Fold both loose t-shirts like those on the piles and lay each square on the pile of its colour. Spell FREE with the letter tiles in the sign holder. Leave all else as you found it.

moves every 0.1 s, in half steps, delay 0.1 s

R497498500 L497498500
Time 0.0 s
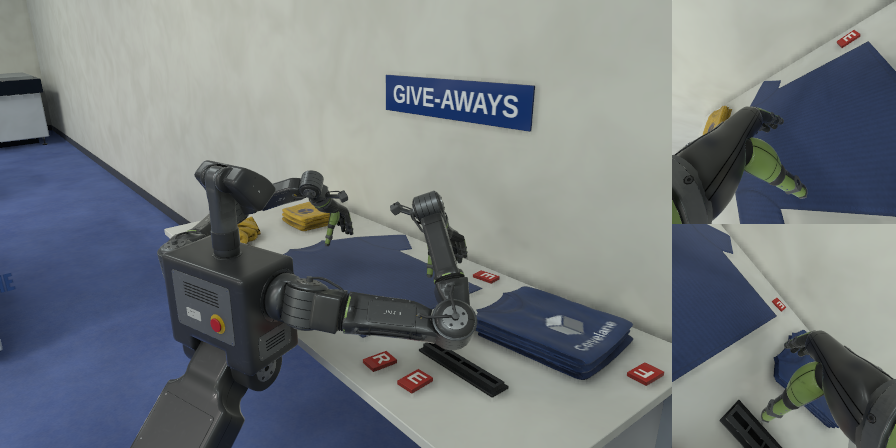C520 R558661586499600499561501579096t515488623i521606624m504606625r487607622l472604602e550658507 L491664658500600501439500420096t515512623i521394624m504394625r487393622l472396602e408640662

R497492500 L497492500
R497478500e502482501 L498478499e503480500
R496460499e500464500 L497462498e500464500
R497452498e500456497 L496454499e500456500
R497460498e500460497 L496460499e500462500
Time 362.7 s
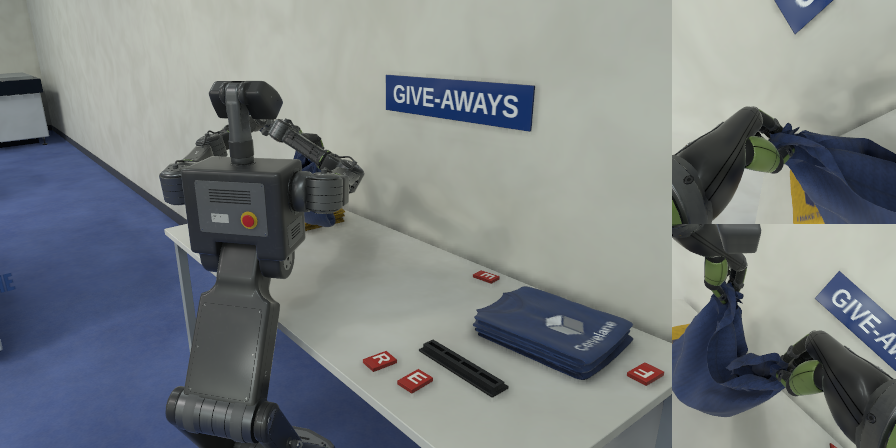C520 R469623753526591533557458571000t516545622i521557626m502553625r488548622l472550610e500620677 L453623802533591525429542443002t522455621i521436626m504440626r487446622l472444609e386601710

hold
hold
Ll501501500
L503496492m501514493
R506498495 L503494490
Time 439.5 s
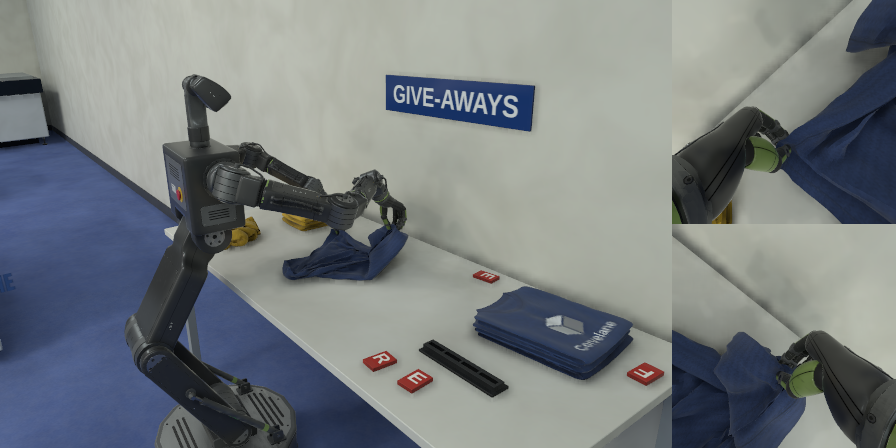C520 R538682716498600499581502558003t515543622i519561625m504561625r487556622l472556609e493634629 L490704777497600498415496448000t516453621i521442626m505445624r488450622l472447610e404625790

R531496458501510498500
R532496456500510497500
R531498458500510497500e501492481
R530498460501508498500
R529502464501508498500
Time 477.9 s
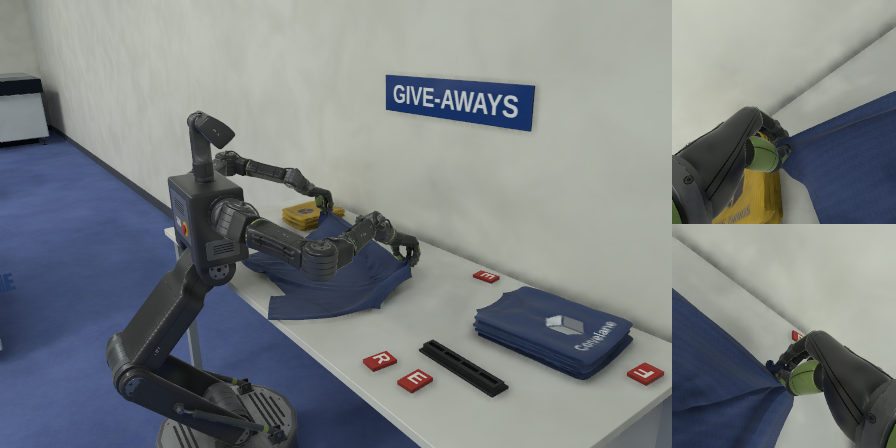C520 R546693664516598511583480552000t517545622i522560626m504557626r487550622l473552609e478650578 L479691799517598513421521442000t516453621i522442626m505445625r488450622l472447610e378636802

R531514518497500500500 L526508522
R531514518497500500500 L526508522
R531514518 L526508522
R531516518499500502500 L526510522
R531518518 L528512523
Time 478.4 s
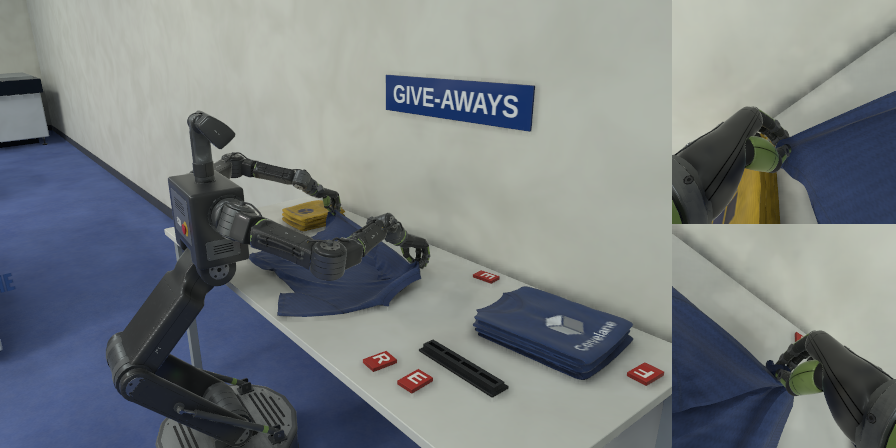C520 R554697669515598510583483552000t517545622i522560626m504557626r487550622l473552609e484653587 L487693804517598512421521442000t516453621i522442626m505445625r488450622l472447609e384638800

R531518518497500500500 L529514524e529504491
R534520518497500500500 L529514524500500500500e532500491
R533520516497500500500 L531514523
R528518516499500502500 L527514520
R523514512499500502500 L521510518
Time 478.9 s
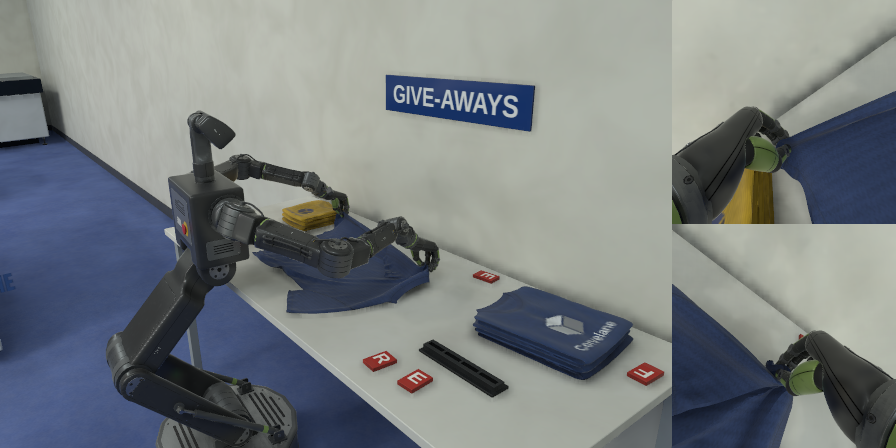C520 R563703674513599508584485553000t517545622i522560626m504557626r487550622l473552609e488656596 L496698810516598512421520443000t516453621i522442626m505445625r488450622l472447610e392639798

R518510509 L514508515
R509504504 L506504509
hold
hold
hold
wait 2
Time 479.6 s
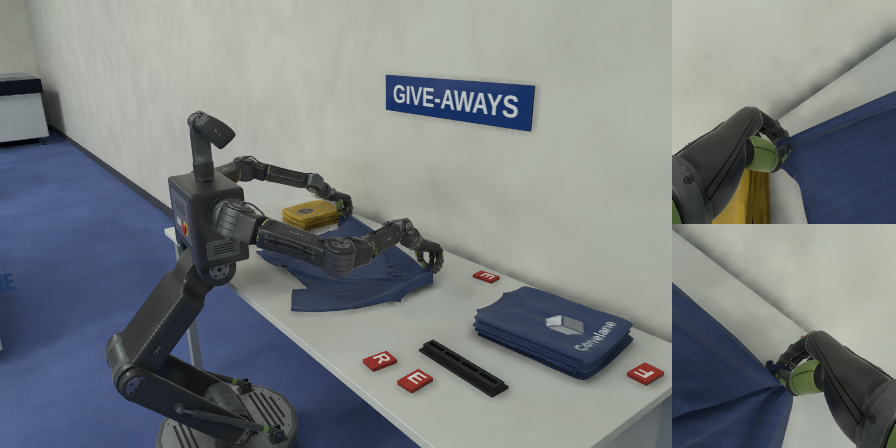C520 R566705676512599508584486553000t517545622i522559626m504557626r487550622l473552609e490657601 L499700811517598512421521443000t516453621i522442626m505445625r488450622l472447610e396641796

L490488497499498502500
R501500498 L483476493498498503500
L477466488496500505500
R500500500 L475466484495500506500
R500500500 L473470483496500505500
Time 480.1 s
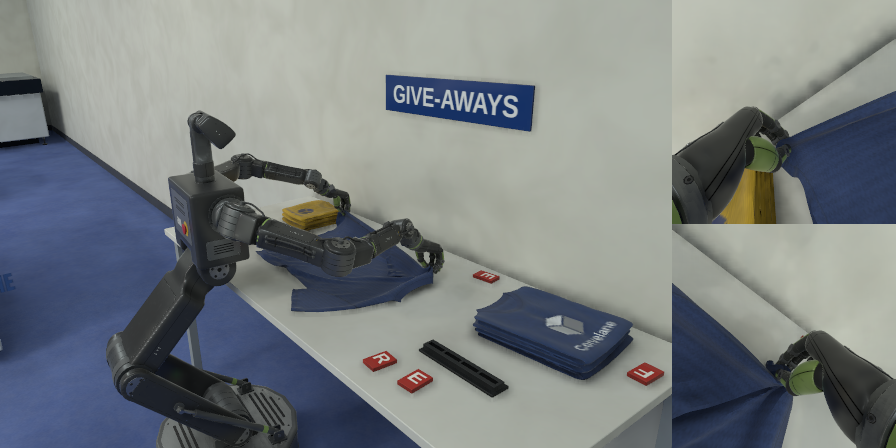C520 R566705677512599508584486553000t517545622i522559626m504557626r487550622l473552609e490657601 L496695809514598510420517442000t516453621i522441626m505445625r488450622l472447610e394638797

R502500501 L472478484496500505500
L472488484494500508500
R500500500 L472494484493500510500
R501502498 L470498483493502510500e490488503
L469500482493502510500
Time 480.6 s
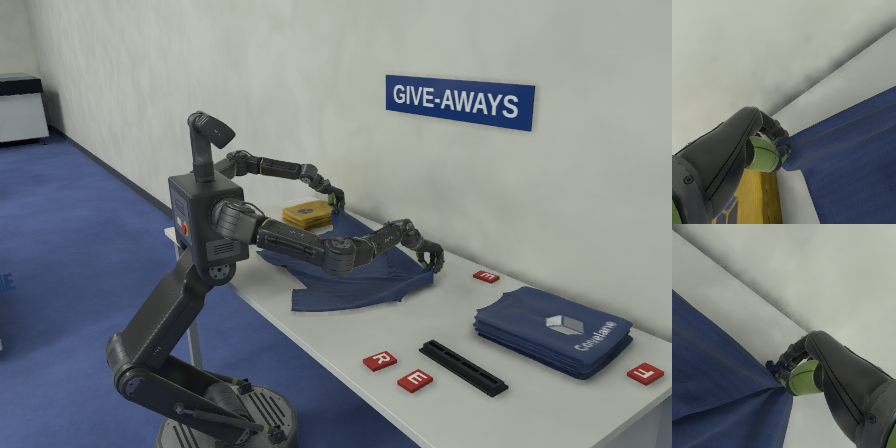C520 R566706677512599508584486553000t517545622i522559626m504557626r487550622l473552609e490658602 L489692804508600506419510442000t516453621i521441626m505445625r488450622l472447610e390635799

L469502485493502510500
R498500499 L470504483493502510500
R500502500 L470504483493502510500
L470504483495502511500
R500502500 L470510483493502512500
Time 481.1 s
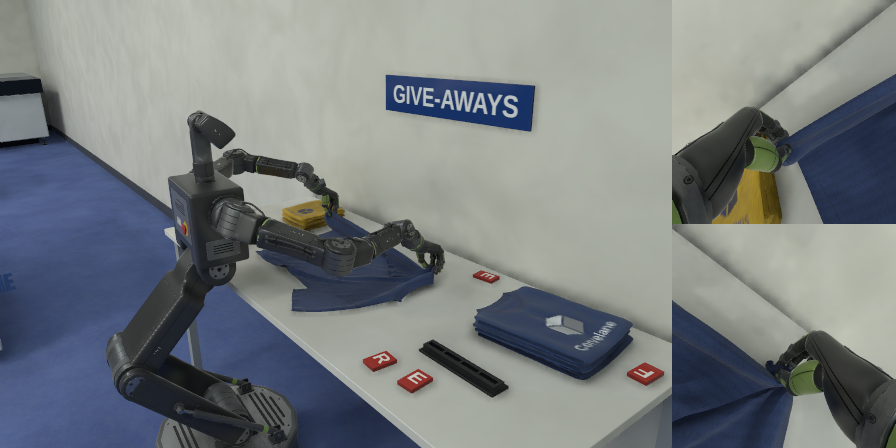C520 R567706677512599508584486553000t517545622i522559626m504557626r487550622l473552609e490658603 L481693799499600499418499443000t516453621i521441626m505445625r488450622l472447610e387634800

R500502500 L470516480492504511500
R500502500 L469524482493504510500
R500502500 L469530482493504510500
R500502500 L471534481495504511500
R500502500 L475534484495502511500l500501500
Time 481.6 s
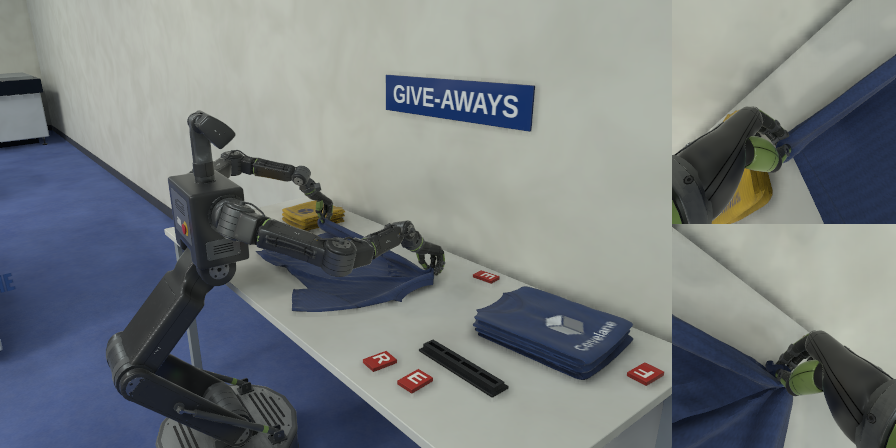C520 R567707678512599508584486553000t517545622i522559626m504557626r487550622l473552609e490658603 L474699794490599493416488447000t516452621i521441626m505445625r488450622l472447610e384635801

Re502500504 L478530486493502510500e503504500
R500500500 L483522490494504508500
L492508494496502505500
L496502499
L497498500
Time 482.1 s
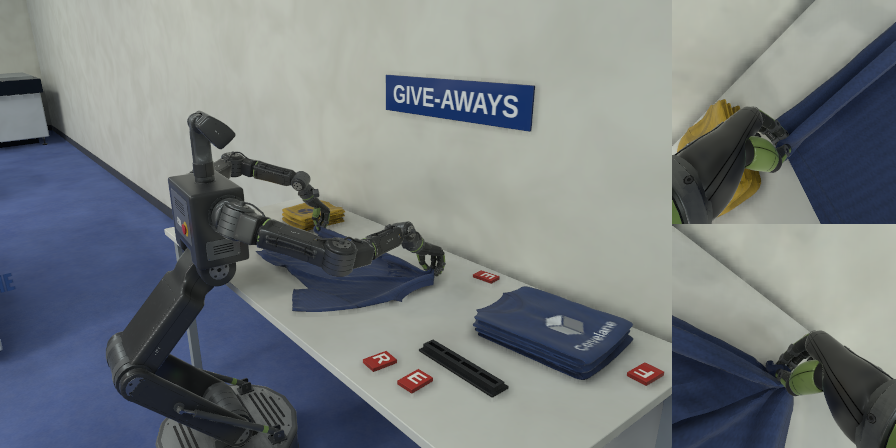C520 R567708678512599508584486553000t517545622i522559626m504557626r487550622l473552609e491658604 L470706791482598489416479449000t516452620i521441626m505445625r488450622l472448609e384637801

hold
Rt504536477 Lt505468479m500512494
R498496499499500502500t503527485i498477491m501489495r500501500l500502500 L496498499t503476487i498522491m499509496r500498500l500498500
R500496500498500503500t499506497i499490496m501496498r500506500l499506500 L494498498501500498500t500496499i499509497m499501499r500494500l500495500
Rt498491502i499499499m500501499r500509500l500509500 L492500497t498511503i498501499m500496500r500491500l500492500
R500496500499500502500t498488502i499502499m500504499r500509500l499509500 L492500497502500497500t498516503i497498499m500494500r500491500l500493500
R500496500498500503500t497487502i500504500m500506500r500506500l500507500 L492500497t498517503i498497499m500493500r500494500l500493500
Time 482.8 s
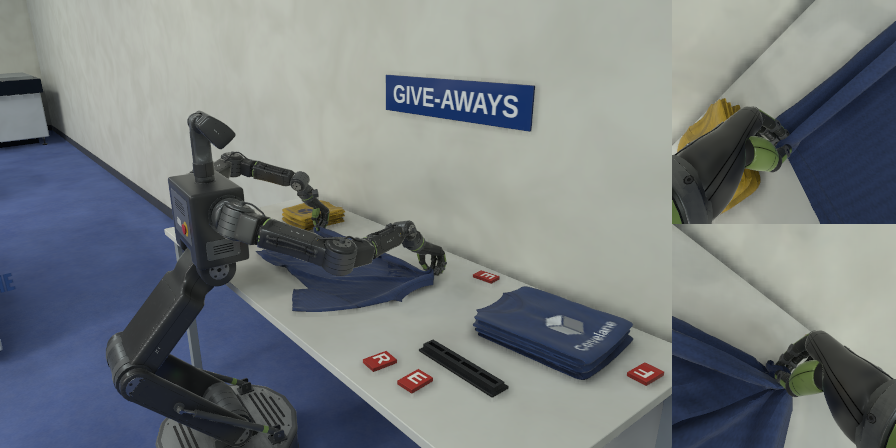C520 R567708678510599507584488553001t517542623i521558626m504557626r487556621l472558609e491658605 L469706791483598490416480449000t516455622i522441626m504443625r488444622l472443609e383637801

Rt497488501i500505500r500505500l500505500 L494500495501502496500t499511501i500494500m500494500r500495500l500493500
R499496502499500502500t498490500i500504500m500503500r500504500l501504500 L492500494t500505500r500496500l500494500
R499496502499500502500t500496500i500504500m500504500r500505500l500505500 L492500494502500497500t501503500i501495500m500496500r500495500l500494500
R499496502498500503500t501500500i500503500 L490498493i500497500
Rt501499500i500505500m500505500r500505500l500505500 L490498493501500498500t500504500i500496500m500496500r500495500l500496500
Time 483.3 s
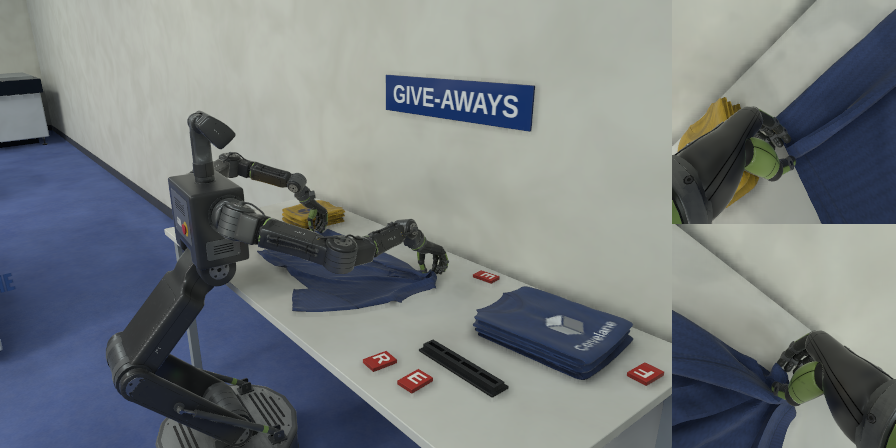C520 R568708678508600505584490553024t514525625i521565626m504564625r487565621l473567609e492658606 L467706790486599491416484449022t515472624i521435625m504435625r487435622l472433609e381637801

R499496502499500502500 L490498493502500497500i500497500r500497500l500497500
R499494502499500502500t500497500i500504500m500504500r500504500l500504500 L489498495t500505500i500495500m500496500r500495500l500495500
R500492500498500503500 L488498493502500497500r500497500
R498490499t500496500i500503500m500504500r500503500l500503500 L489498492501500496500t500505500i500495500m500495500r500496500l500495500
R496486499499500502500 L485496489501500496500i500497500r500497500
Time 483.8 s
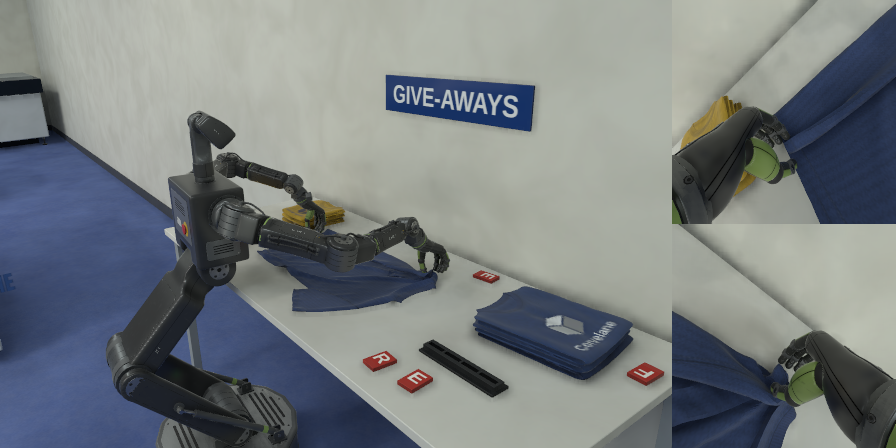C520 R568707678506600503584494553032t515523625i521571626m504571625r487571621l472573609e492657608 L465706788488599493415487449034t515478624i521429625m504429625r487428622l472426610e378638802

R497480498t500496500i500504500m500503500r500504500l500504500 L483494490502500497500t500505500i500496500m500495500r500495500l500496500
R497476498499500502500m500502500l500503500 L481492489504500495500t500503500
R497476498t500497500i500503500m500503500r500504500l500504500 L481492489t500504500i500496500m500496500r500496500l500496500
R496474499499500502500i500502500l500502500 L483492490502500497500t500503500i500497500r500497500
R495474496t500498500 L483490490502500497500
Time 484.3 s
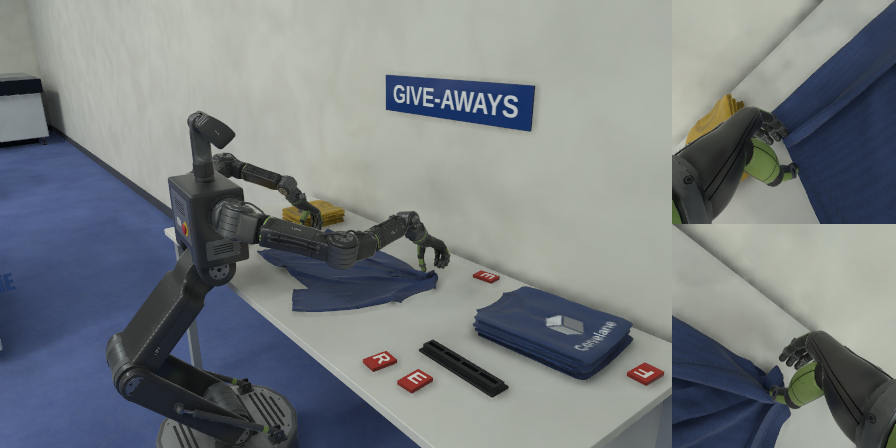C520 R568703678504600502585495553042t515519625i521575626m504575625r487576621l472578609e493655608 L461705786492600495415491448046t515483624i521423625m504422625r487422622l472420610e374638803

R488470496499496502500 L481486489502498497500
R476466492499494502500 L480480490
R460460490499494502500e492480467 L480470490501498498500
R446458485499494502500 L479462492501498498500
R431454482499492502500 L476456492502498497500e477480501
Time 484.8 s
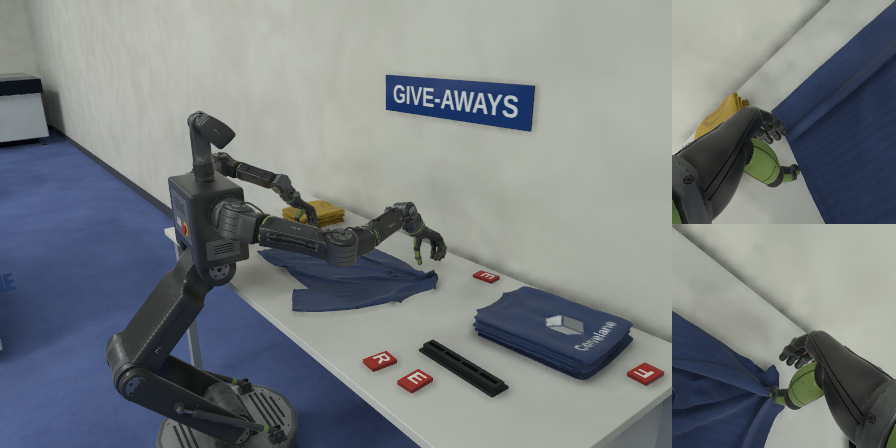C520 R563695676503600501583497556045t515517625i521577626m504577625r487578621l472579609e492651604 L457701783495600497415494447049t515485624i521421625m504421625r487420622l472419610e369637803

R423450480500492503500 L475452494
R417448478500494503500 L474446495501498498500
R412450478499494502500 L474446495501498498500
R411450479499492502500 L475446497
R414452479498492503500 L478448496501498498500
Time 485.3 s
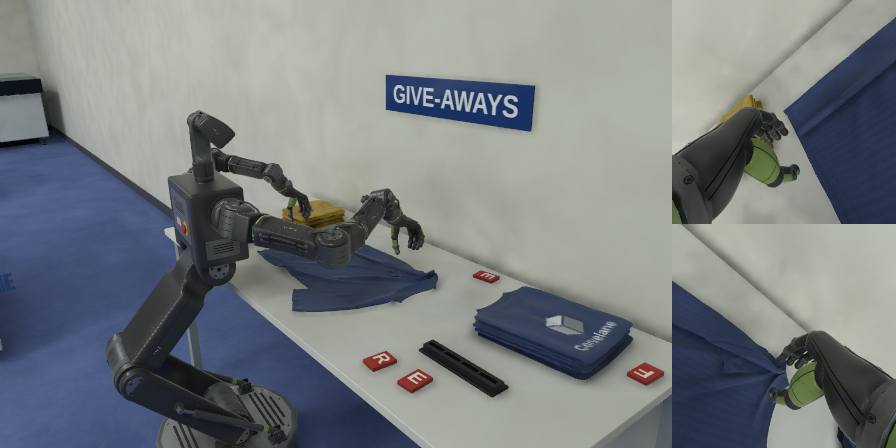C520 R542682671502600501579498561045t515517625i521577626m504577625r487578621l472579609e486646589 L450688782497600499416497445049t515485624i521421625m504421625r487420622l472419610e362633803

R423456480498494503500 L480452497501498498500
R430462483499494502500 L483456500501498498500
R442470487500492503500 L487466498501498498500
R458474489500494503500 L488474496
R478486493499496502500 L491484498501500498500
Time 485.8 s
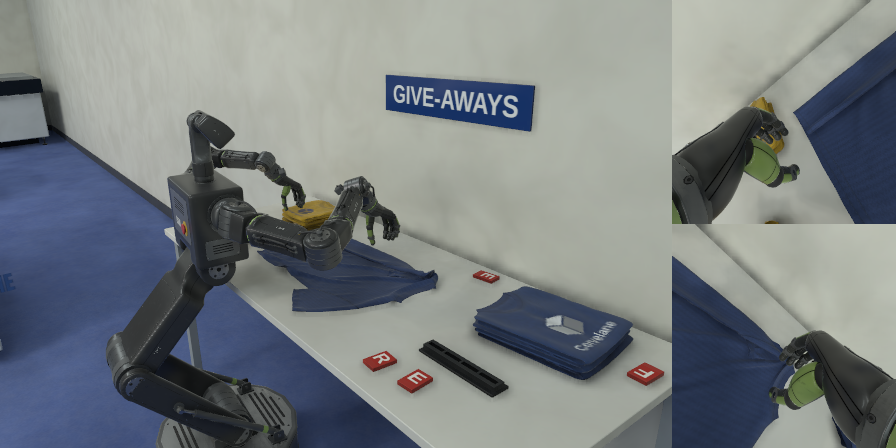C520 R523671666501600500575499566045t515517625i521577626m504577625r487578621l472579609e481642580 L446676781499600500417499444049t515485624i521421625m504421625r487420622l472419610e357630802

R491494498
R497498500
hold
hold
hold
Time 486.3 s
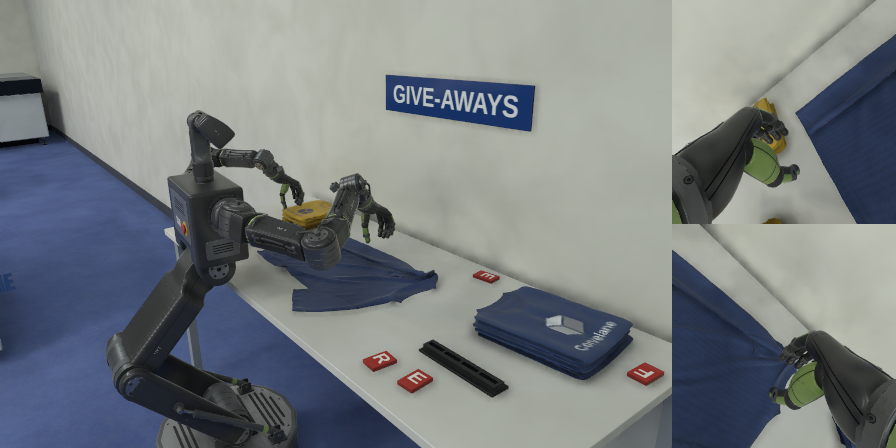C520 R520670666500600500574500567045t515517625i521577626m504577625r487578621l472579609e480642579 L445675781500600500417500444049t515485624i521421625m504421625r487420622l472419610e356630802

B496499501
B486496505
B471492509
B458488513
B449486516
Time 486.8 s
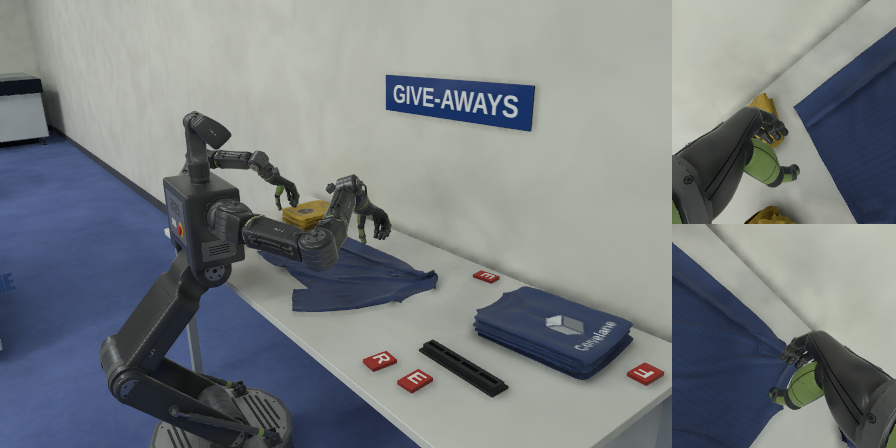C520 R515670663500600499573501568045t515517625i521577626m504577625r487578621l472579609e477642576 L438675777499600500418499443049t515485624i521421625m504421625r487420622l472419610e349630797

B446485517
B448485517
B455487515
B466490511
B480494506
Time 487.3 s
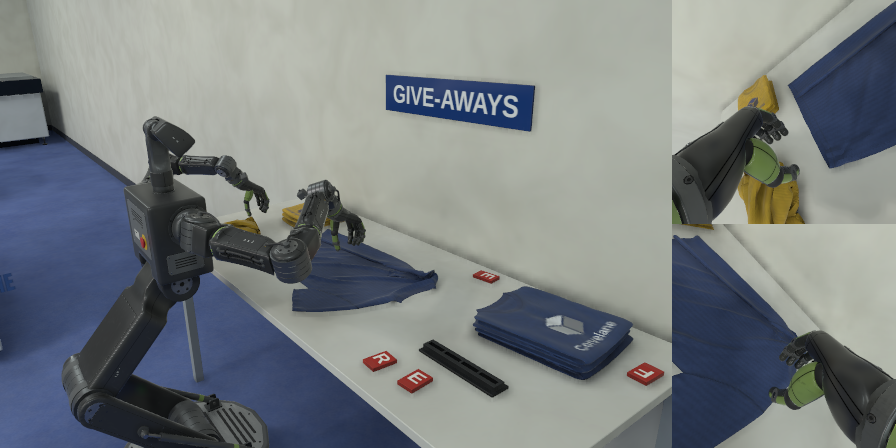C520 R494669650501600500569500573045t515517625i521577626m504577625r487578621l472579609e463642562 L410674759500600500422500438049t515485624i521421625m504421625r487420622l472419610e323630775

hold
hold
hold
hold
hold
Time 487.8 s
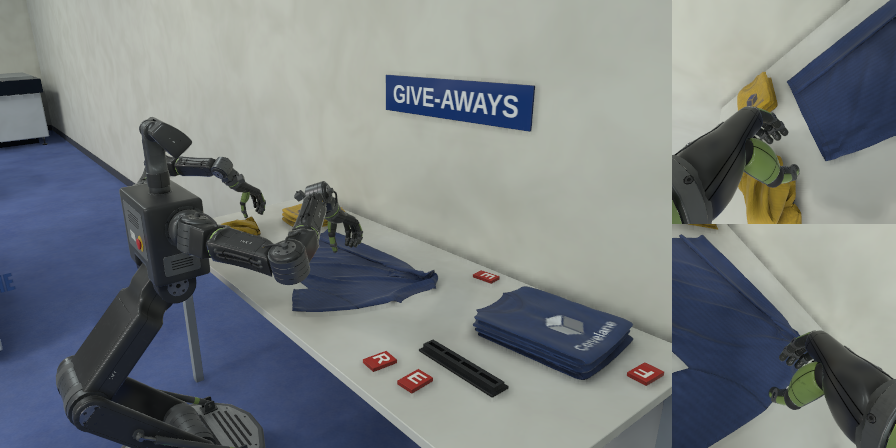C520 R494670649500600499568500573045t515517625i521577626m504577625r487578621l472579609e460642559 L409675758500600500422500437049t515485624i521421625m504421625r487420622l472419610e318630771

hold
hold
hold
hold
hold
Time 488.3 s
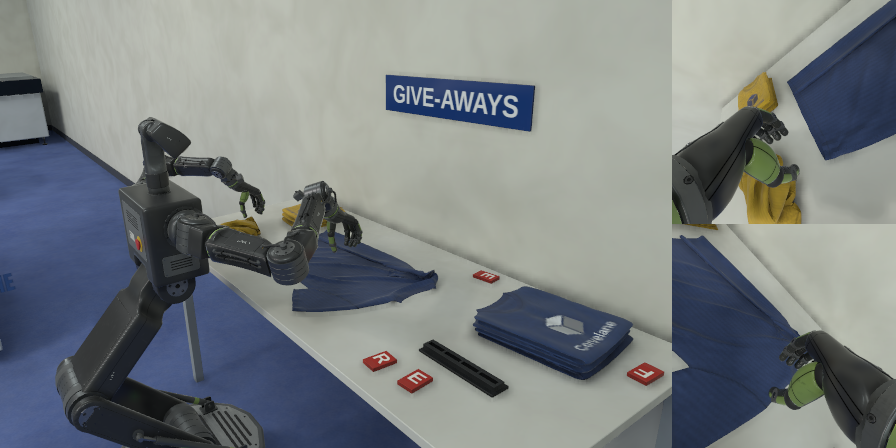C520 R493670649500600500568500573045t515517625i521577626m504577625r487578621l472579609e460642559 L408675757500600500422500437049t515485624i521421625m504421625r487420622l472419610e318630771

R482510494500494500500r500499500 L501508496t500499500i500501500m500501500r500501500l500501500
R467524488499488502500t500501500i500499500l500499500 L503520492500502500500i500500501m500500501r500503500l500502500
R455534484497484500500m500499500 L505530489t501493500i500503500m500501500
R447538481497484500500t500502500 L508534486500502500500t500497500i500504500m500504500r500503500l500503500
R441544479499484502500t500501500 L509538484t501490499i500506499m500504499
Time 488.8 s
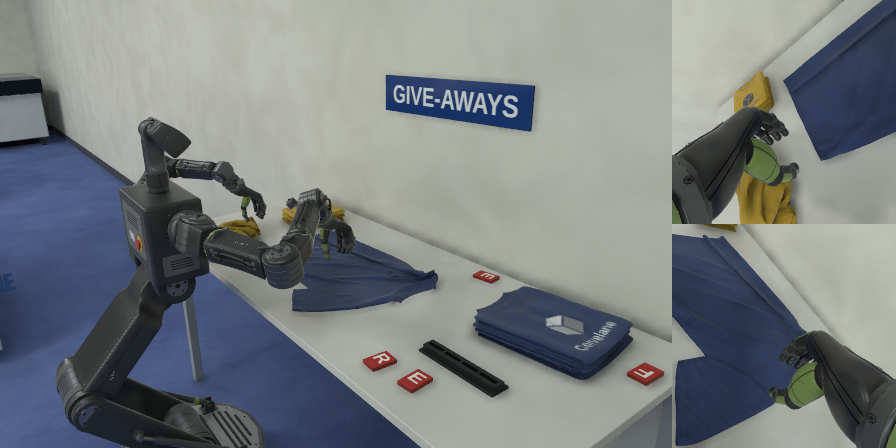C520 R486675646500600498561501579043t515518625i521576626m504576625r487577621l472578609e458642555 L410680756500600500422500438044t515482624i521423626m504422625r487423622l472420610e319631771

R438548479499484502500i500499500r500499500 L511540485500502500500t500499500i500502500m500504500r500503500l500503500
R438550479499484502500 L509542487500502500500t500495500i500503500m500502500r500502500
R440550481499484502500t500502500i500499500r500499500l500499500 L509542487500502497500t499502500i500501500m500502500r500503500l500502500
R444548481498486503500t500501500m500499500 L508542489500502497500t500496500i500503500
R449548485496486502500t500501500i500499500r500499500 L505542489500502500500t500502500i500499500m500499500r500502500l500503500
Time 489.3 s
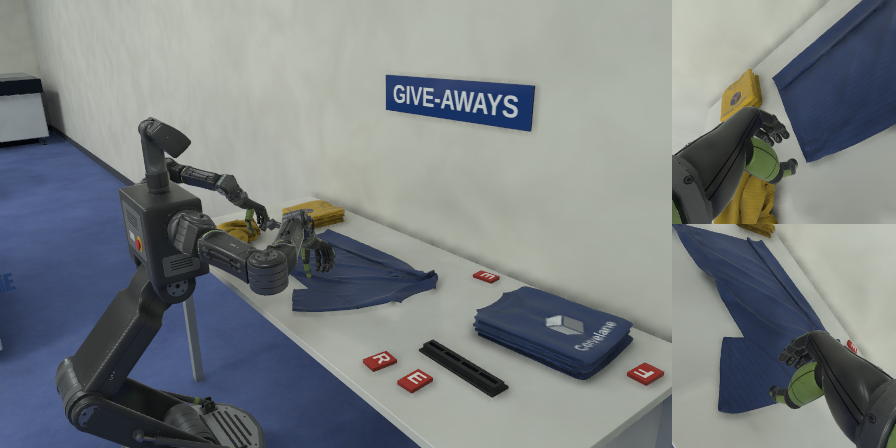C520 R470689641499600497549503587041t515519625i521575626m504576625r487576621l472578609e450642546 L413691752500600500420500440035t515477624i521428625m504427625r487427622l472424610e324635772

R459544488497484500500m500499500 L506538492500502500500t500496500i500502500m500501500
R469542492499484502500 L505534494500502500500t500501500i500500501m500500501r500501500e514506501
R479538495 L502532497501502498500t500495499i500504499m500502499
R485536497503498500500 L501528498t500502501i500501500m500502500
R488536499504500498500 L500528497501500498500t500502501
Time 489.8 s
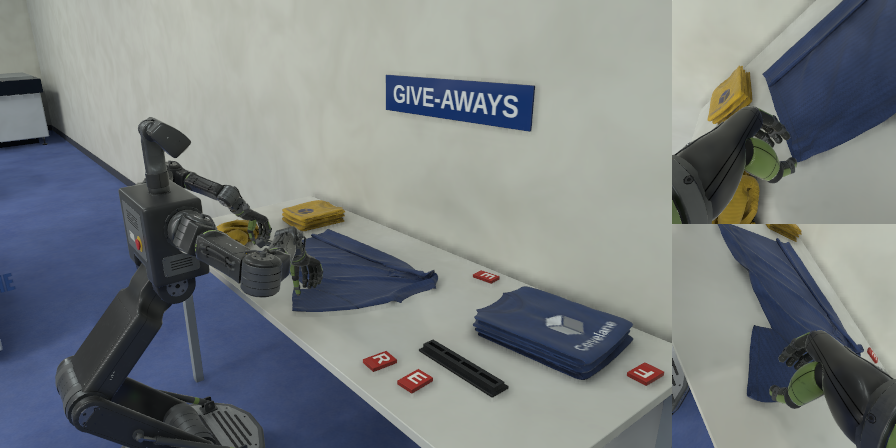C520 R461700638498600496539505592040t515519625i521574626m504575625r487575621l472577609e446642542 L414701751500600501419501441030t515474624i521431625m504428625r487428622l472427610e328638773

R490536497 L500528497i500498500
R491534498503500500500 L500526500501500498500t500501500i500499500
R493530500504500498500 L500524500501500496500
R493524500504500498500 L498520499
R494516498 L498514499501500498500
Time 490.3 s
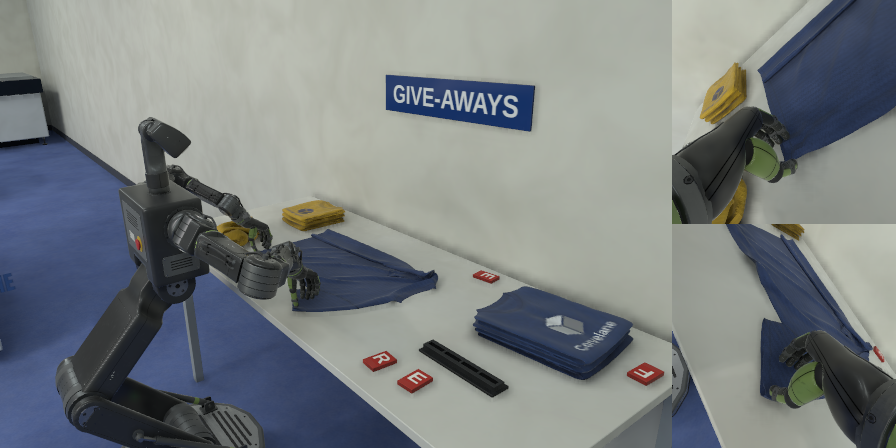C520 R459710638500600499539501592040t515519625i521574626m504574625r487575621l472577609e445643542 L415709750503600501419503441033t515477625i521429625m504429625r487429622l472427610e329642773

R497508498501500498500
hold
hold
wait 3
R502500501 L499498502
hold
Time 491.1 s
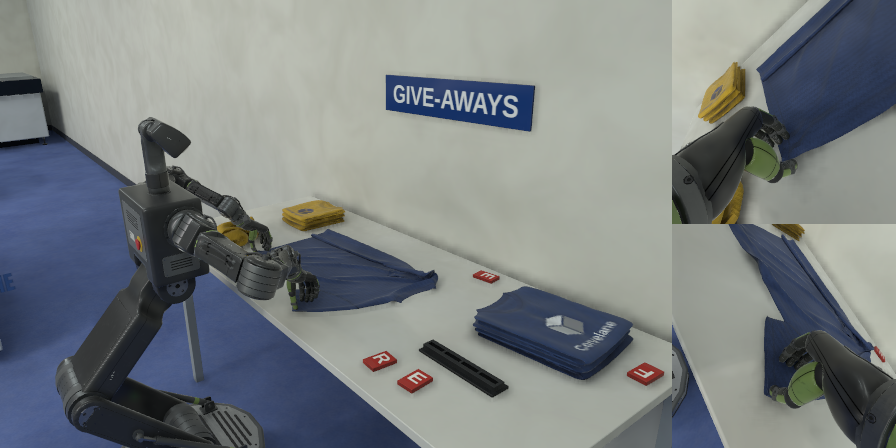C520 R458712638500600500539500592040t515519625i521574626m504574625r487575621l472577609e445643542 L415710750503600502419503441033t515477625i521429625m504429625r487429622l472427610e329643772

hold
L500500500
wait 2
R497502500 L500500500
R497504500 L500504500
hold
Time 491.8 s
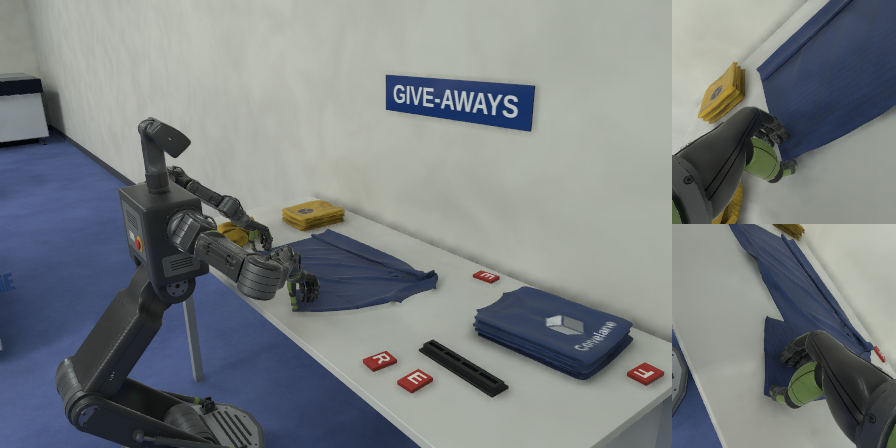C520 R458712638500600500539500592040t515519625i521574626m504574625r487575621l472577609e445644542 L415710750503600502419503441033t515477625i521429625m504429625r487429622l472427610e329643772

hold
R500502500
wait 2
R500504500t501500499 L498502499
Ri500501500 L498504499
R498504499
hold
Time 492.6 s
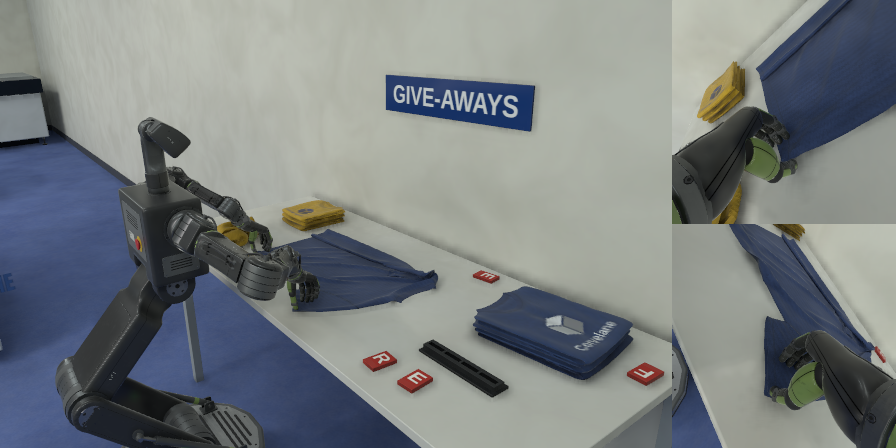C520 R458712638500600500539500592040t515519624i521574625m504574625r487575621l472577609e445644542 L415711750503600502419504441033t515477625i521429625m504429625r487429622l472427610e329643772

hold
R500504500t501503501i500498500m500498500r500498500l500497500 L500502500t500498500i500501500r500504500l500504500
R500504503t501511499i500493499m500497499r500494500l500493500 L502502501t501491498i500504499m500502499r500506500l500506500
Rt503528493i500485497m500492498r500494500 Lt502480495i500510498m500505499
R502504504t505542483i499477493m500488496r500494500l500495500 L502502501t503471490i499515496m500508498r500503500
Rt504535483i499479493m500487497r500494500l500495500 Lt504467484i499519494m500511497r500502500l501502500
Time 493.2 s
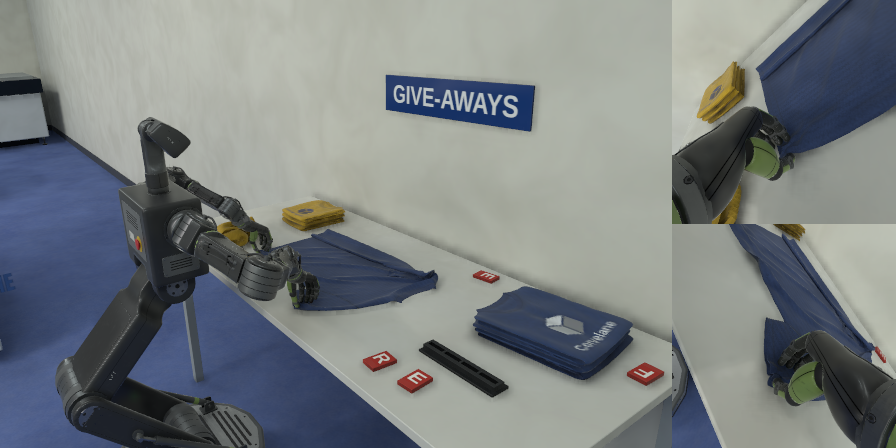C520 R458713638500600500539500592012t516538620i521563623m504568624r487569621l472571609e446644542 L415711751503600502419504441014t516463621i521436624m504433624r488434622l472432610e330643772

R500500503t502518492m500491498r500494500l500494500 L502500501t503478489i499515495m500510497r500503500l501503500
Rt502512495i500487496m501494500r500494500l500494500 Lt502483492r500504500l500504500
R500500503t501510497i500487497r500495500l500494500 L500500503t502484493i500514496m501505499r500504500l500504500
R502500504t501508498r500495500l501495500 L500500503t502486493r500504500l500504500
Rt501507498i500488497m500495499r500496500l501496500 L500500503t501487494i500514496m500506499r500504500l500504500
